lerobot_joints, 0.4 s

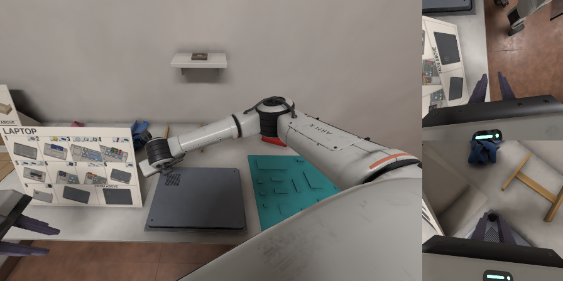R joints 75 14 -99 93 -133 73 80, 522 10 849, 45 7 -89, 15 -99 0, 28. L joints 75 73 -83 120 -97 86 118, 375 327 918, 0 0 -100, -94 33 0, 31. Torso joints 399. Base. Head -24 47. Camera 143 -32 1367, 62 -28 -73, -41 -91 0
{"right_j1.pos": 75.1, "right_j2.pos": 13.8, "right_j3.pos": -98.6, "right_j4.pos": 93.1, "right_j5.pos": -132.7, "right_j6.pos": 72.6, "right_j7.pos": 79.9, "right_grip.pos": 22, "left_j1.pos": 75.5, "left_j2.pos": 73.1, "left_j3.pos": -82.8, "left_j4.pos": 120.1, "left_j5.pos": -97.2, "left_j6.pos": 86.4, "left_j7.pos": 117.6, "left_grip.pos": 24, "t1.pos": 398.6, "forward.pos": 0.0, "left.pos": 0.0, "turn_left.pos": 0.0, "pan.pos": -24.1, "tilt.pos": 46.9}

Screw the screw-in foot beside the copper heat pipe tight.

{"right_j1.pos": 76.1, "right_j2.pos": 18.0, "right_j3.pos": -99.3, "right_j4.pos": 94.7, "right_j5.pos": -129.3, "right_j6.pos": 64.5, "right_j7.pos": 65.1, "right_grip.pos": 27, "left_j1.pos": 75.5, "left_j2.pos": 73.0, "left_j3.pos": -82.8, "left_j4.pos": 120.1, "left_j5.pos": -97.2, "left_j6.pos": 86.4, "left_j7.pos": 117.7, "left_grip.pos": 25, "t1.pos": 398.8, "forward.pos": 0.2, "left.pos": 0.0, "turn_left.pos": 0.0, "pan.pos": -24.0, "tilt.pos": 46.9}
